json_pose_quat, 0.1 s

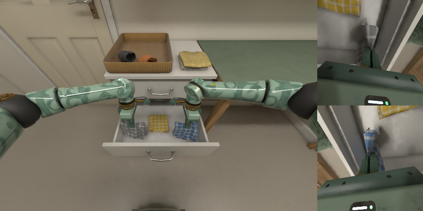R 544 -146 627, -22 0 -98, 98 -1 -22, 4. L 547 136 628, -23 -1 -97, -97 1 23, 3. Base. Head 0 50. Camera 273 0 1109, 64 0 -77, 0 -100 0
{"right": {"position": [0.544, -0.146, 0.627], "rotation": [0.080, -0.706, -0.699, 0.077], "gripper": 0.004}, "left": {"position": [0.547, 0.136, 0.628], "rotation": [0.083, 0.699, -0.706, -0.077], "gripper": 0.003}, "base": [0.000, 0.000, 0.000], "head": [0.000, 0.874]}

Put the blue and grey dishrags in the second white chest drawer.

{"right": {"position": [0.555, -0.146, 0.617], "rotation": [0.073, -0.707, -0.700, 0.064], "gripper": 0.001}, "left": {"position": [0.559, 0.136, 0.619], "rotation": [0.074, 0.700, -0.707, -0.069], "gripper": 0.000}}
